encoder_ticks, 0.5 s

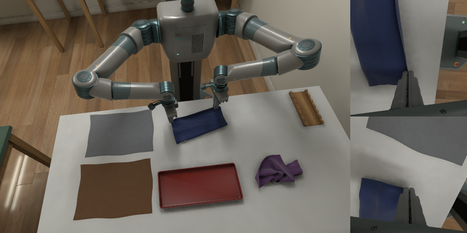R joints 99 38 -105 129 -90 78 -12, 461 -151 902, 0 1 -100, -98 -20 0, 2. L joints 107 29 -112 136 90 -70 26, 408 106 902, 0 0 -100, -98 -21 0, 2. Torso joints 663. Base. Camera 1057 -133 1934, -51 1 -86, 11 99 -6
3179,2486,858,3515,1028,2940,1908,2,3262,2380,769,3593,3072,1254,2341,2,663,0,0,2048

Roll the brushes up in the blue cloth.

3180,2486,858,3515,1028,2941,1908,0,3262,2380,769,3593,3073,1254,2341,0,663,0,0,2048
